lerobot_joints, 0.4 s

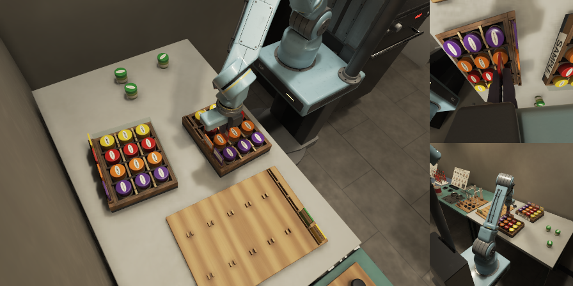R joints -9 36 19 96 -29 58 -70, 554 204 154, 0 1 -100, 100 -3 0, 3. Torso joints 531. Base. Camera 914 581 861, -36 -41 -84, -83 55 9
{"j1.pos": -9.5, "j2.pos": 36.5, "j3.pos": 18.8, "j4.pos": 96.3, "j5.pos": -29.0, "j6.pos": 57.6, "j7.pos": -70.0, "grip.pos": 4, "t1.pos": 530.6, "forward.pos": 0.0, "left.pos": 0.0, "turn_left.pos": 0.0}

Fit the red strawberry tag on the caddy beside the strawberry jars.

{"j1.pos": -1.4, "j2.pos": 38.1, "j3.pos": 18.5, "j4.pos": 94.8, "j5.pos": -29.6, "j6.pos": 57.6, "j7.pos": -79.2, "grip.pos": 0, "t1.pos": 530.6, "forward.pos": 0.0, "left.pos": -0.1, "turn_left.pos": 0.0}
